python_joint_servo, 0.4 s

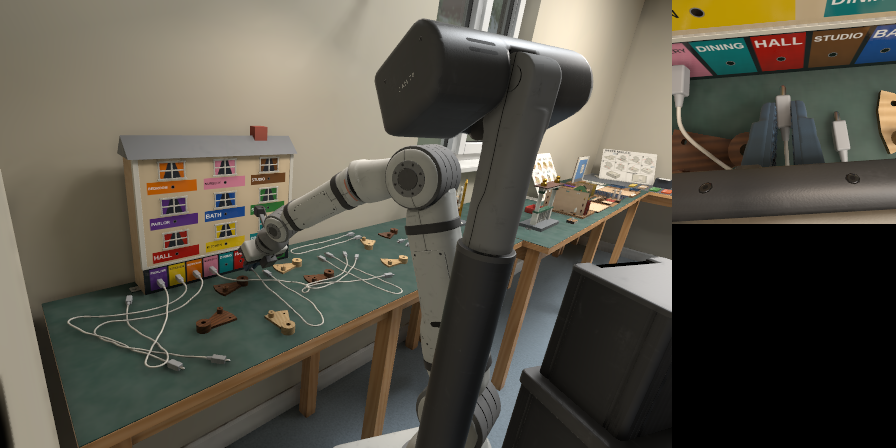R joints -31 14 110 -18 15 22, 592 301 799, 61 27 -75, 41 -91 1, 11. Torso joints 194. Base. Camera -331 391 1246, 89 -32 -32, -31 -95 9
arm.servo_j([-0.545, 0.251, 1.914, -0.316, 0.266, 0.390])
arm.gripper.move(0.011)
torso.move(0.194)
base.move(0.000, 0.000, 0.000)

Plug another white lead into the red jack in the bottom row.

arm.servo_j([-0.542, 0.281, 1.870, -0.297, 0.278, 0.369])
arm.gripper.move(0.000)
